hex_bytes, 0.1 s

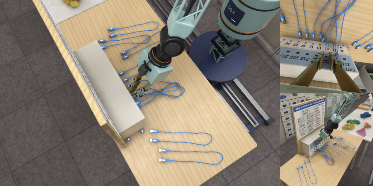R -46 935 334, -42 87 -26, 51 0 -86, 23. Camera 1093, -2 94 33, 100 2 0

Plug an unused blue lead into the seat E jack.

8007FF800800800800D7F
